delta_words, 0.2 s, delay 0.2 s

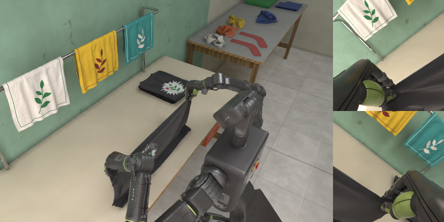R 152 921 1251, -22 97 14, -81 -26 52, 0, tips 15 37 125, 21 51 126, 7 51 126, -13 47 122, -28 49 109. L -179 918 733, -23 96 14, 81 27 -53, 0, tips 16 -39 125, 22 -53 126, 2 -50 125, -13 -47 122, -28 -49 109. Base. Camera 1968, 2 63 77, 100 -3 0

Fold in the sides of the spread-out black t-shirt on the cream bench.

R right 6 up 8 near 3 tipnear 1 tipright 2t505541478i498476488m498489494r500501500l500500500 L right 7 up 12 near 5 tipnear 2 tipright 2t504459477i496525488m503510494r500499500l500499500 B500500500
